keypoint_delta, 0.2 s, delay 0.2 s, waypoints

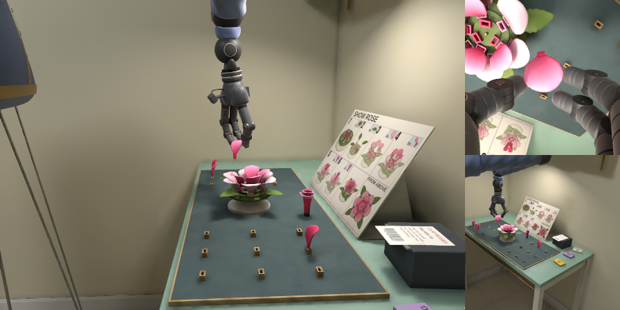R 20 179 963, 12 99 11, -49 -4 87, 35, tips 0 -30 176, 15 32 178, -15 23 177. Base. Camera 1174, 0 23 97, 100 2 0

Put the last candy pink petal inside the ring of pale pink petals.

R486500444489500518484502478t500506498i500492498m500500500 B500500500
